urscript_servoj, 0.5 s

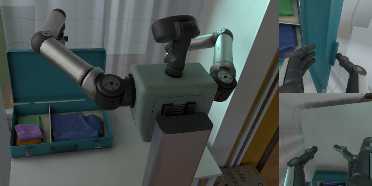R joints 105 31 -127 96 -67 1 -28, 564 -259 280, 8 -18 -98, -100 -1 -8, 43, tips 0 -31 145, 23 100 131, 0 30 147, -23 101 130. L joints 108 45 -110 68 -61 3 -64, 759 392 453, 49 -1 -87, 87 1 49, 57, tips 0 39 145, 23 -36 147, 0 -36 147, -23 -36 147. Torso joints 920. Base. Camera -788 444 1320, 75 -29 -59, -26 -96 13
servoj([1.8336, 0.5486, -2.2100, 1.6778, -1.1731, 0.0100, -0.4839]) # right
rq_move(167) # right
set_thumb([0.000, -0.031, 0.145]) # right
set_index([0.023, 0.100, 0.131]) # right
set_middle([0.000, 0.030, 0.147]) # right
set_ring([-0.023, 0.101, 0.130]) # right
servoj([1.8828, 0.7867, -1.9201, 1.1881, -1.0565, 0.0515, -1.1194]) # left
rq_move(140) # left
set_thumb([0.000, 0.039, 0.145]) # left
set_index([0.023, -0.036, 0.147]) # left
set_middle([0.000, -0.036, 0.147]) # left
set_ring([-0.023, -0.036, 0.147]) # left
set_torso([0.920])
set_base([0.000, 0.000, 0.0000])

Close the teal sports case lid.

servoj([1.8335, 0.5473, -2.2099, 1.6756, -1.1735, 0.0114, -0.4847]) # right
rq_move(166) # right
set_thumb([0.000, -0.032, 0.145]) # right
set_index([0.023, 0.103, 0.129]) # right
set_ring([-0.023, 0.102, 0.130]) # right
servoj([1.8925, 0.7725, -1.9274, 1.1695, -1.1123, 0.0908, -1.1319]) # left
rq_move(170) # left
set_thumb([0.000, 0.032, 0.145]) # left
set_index([0.023, -0.035, 0.147]) # left
set_base([0.000, 0.000, 0.0003])
